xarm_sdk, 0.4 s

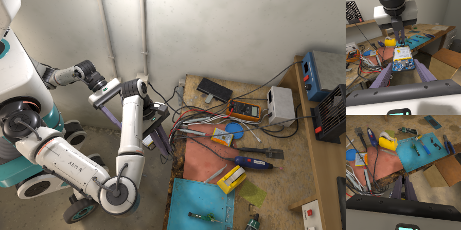R 375 -431 889, 11 -53 -84, -98 -22 1, 10. L 338 -258 877, 19 -89 -41, -98 -21 1, 76. Camera 154 -689 1677, 35 39 -85, 80 -60 6
right.set_servo_cartesian([375.3, -430.6, 888.7, 179.6, -32.4, -77.3])
right.set_gripper_position(70)
left.set_servo_cartesian([337.8, -258.2, 877.0, 178.7, -65.7, -76.7])
left.set_gripper_position(507)

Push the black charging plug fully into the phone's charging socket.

right.set_servo_cartesian([373.9, -425.5, 890.8, 182.0, -30.7, -78.6])
right.set_gripper_position(0)
left.set_servo_cartesian([337.8, -258.0, 877.3, 178.7, -66.1, -76.7])
left.set_gripper_position(440)
